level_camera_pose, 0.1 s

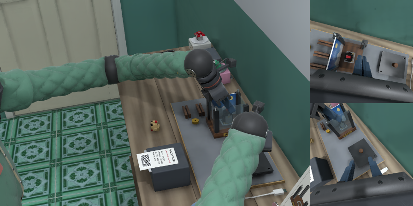R 190 822 1001, 13 78 62, 98 0 -20, 40. L 168 837 1229, 47 88 9, 18 0 -98, 2. Camera 1732, -5 54 84, 100 9 0
R547705500513578562598500480040 L542709557547588509518500402002

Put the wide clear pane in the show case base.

L542711557547588509518500402000
